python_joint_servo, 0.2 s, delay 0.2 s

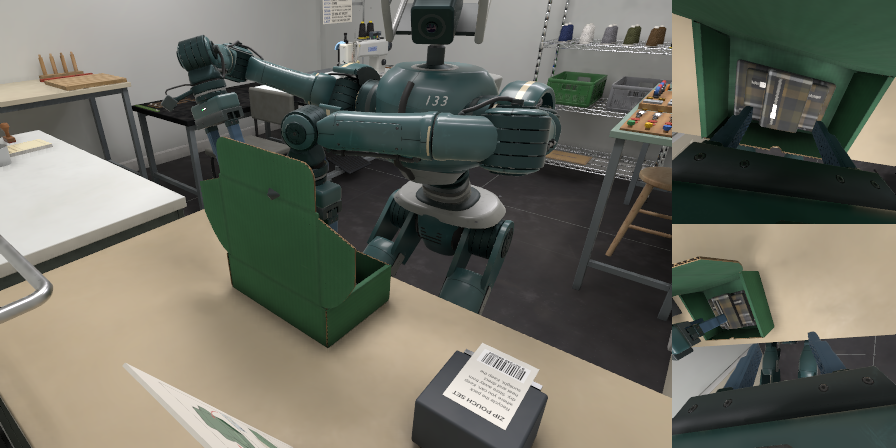R joints 123 62 -106 106 -57 85 -135, 418 -235 203, 0 34 -94, -3 -94 -34, 65. L joints 103 16 -96 90 -78 87 -108, 452 13 108, 0 -1 -100, -2 -100 1, 84. Torso joints 264. Base. Camera 930 487 501, -67 -58 -47, -65 76 -1
right.servo_j([2.151, 1.083, -1.845, 1.847, -0.999, 1.489, -2.351])
right.gripper.move(0.065)
left.servo_j([1.795, 0.282, -1.676, 1.575, -1.356, 1.521, -1.881])
left.gripper.move(0.084)
torso.move(0.264)
base.move(0.000, 0.000, 0.000)

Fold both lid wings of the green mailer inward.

left.servo_j([1.808, 0.280, -1.665, 1.567, -1.343, 1.538, -1.885])
